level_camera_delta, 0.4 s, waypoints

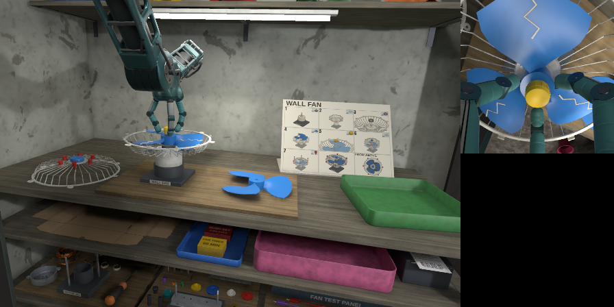R -191 192 945, 0 100 0, 98 0 -18, 51, tips 0 -34 152, 29 17 152, -29 17 153. Base. Camera 370, 1 27 96, 100 -5 0

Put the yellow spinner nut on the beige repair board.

R501499499501500500501t500500500i500500500m500500500 B500500500
